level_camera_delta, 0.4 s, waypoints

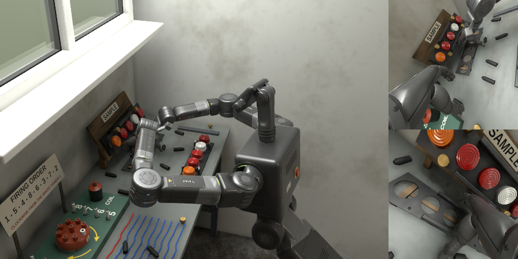R -212 1101 1672, 0 100 0, -96 0 27, 96, tips 15 -31 112, 21 124 112, 4 124 114, -12 125 110, -29 120 89. L -201 965 1397, 0 100 -2, 53 -2 -85, 72, tips 15 -3 124, 24 -90 125, 7 -90 125, -10 -40 66, -21 -40 60. Base. Camera 1132, 1 51 86, 100 -2 0

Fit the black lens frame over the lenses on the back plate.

R497500502500500500500t500505503i500495504m500494504r500495504l501495505 L500500500500500500499t500501500i500500500m500500500r500500500l500500500 B500500500
